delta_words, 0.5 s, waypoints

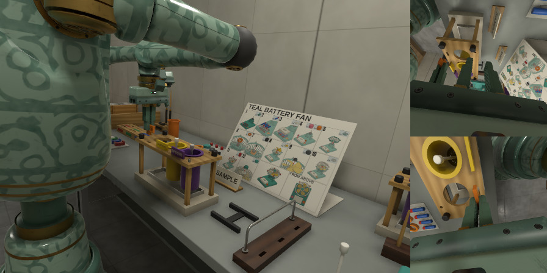R -162 191 776, 0 100 -1, -71 0 -71, 5. L -148 141 941, 27 87 -43, 85 0 53, 23. Base. Camera 395, 2 26 96, 100 -7 0

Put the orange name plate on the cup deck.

R down 15 cw 2 close 5 L right 0 B500500500
